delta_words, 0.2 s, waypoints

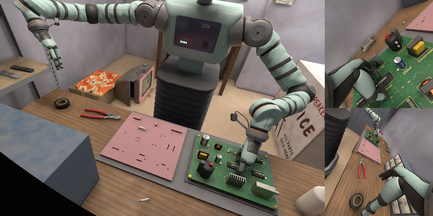R -400 324 649, 0 100 1, 66 0 -75, 81, tips 13 -10 103, 18 89 104, 3 90 105. L 308 484 323, -5 100 6, 30 -4 95, 10, tips 14 -22 91, 15 -52 93, 6 -38 54. Camera 525, 7 62 78, 99 -11 0

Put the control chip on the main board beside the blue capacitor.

R right 0t500500500m500500500 L left 17 up 18 away 8 tipleft 1 open 3t500501500i499495499m500501505
